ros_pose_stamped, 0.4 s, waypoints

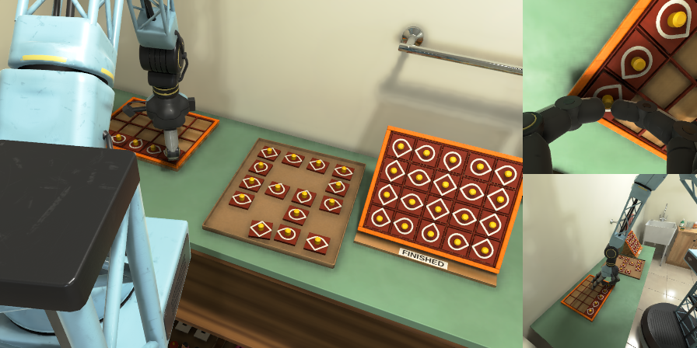R 666 42 31, 7 3 -100, 95 31 8, 6, tips 0 -18 158, 30 110 168, 0 11 160, -30 111 168. Camera -283 -245 772, 76 4 -64, 9 -100 4
pose: {position: {x: 0.6658, y: 0.0417, z: 0.0315}, orientation: {x: 0.587, y: 0.809, z: 0.033, w: 0.021}}
gripper: {position: 0.0057}
thumb: {thumb_x: 0.0000, thumb_y: -0.0176, thumb_z: 0.1578}
index: {index_x: 0.0303, index_y: 0.1099, index_z: 0.1678}
middle: {middle_x: 0.0000, middle_y: 0.0114, middle_z: 0.1600}
ring: {ring_x: -0.0303, ring_y: 0.1110, ring_z: 0.1679}

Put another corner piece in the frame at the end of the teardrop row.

pose: {position: {x: 0.6660, y: 0.0417, z: 0.0250}, orientation: {x: 0.587, y: 0.809, z: 0.033, w: 0.021}}
gripper: {position: 0.0000}
thumb: {thumb_x: 0.0000, thumb_y: -0.0164, thumb_z: 0.1569}
middle: {middle_x: 0.0000, middle_y: 0.0094, middle_z: 0.1591}
ring: {ring_x: -0.0303, ring_y: 0.1110, ring_z: 0.1669}
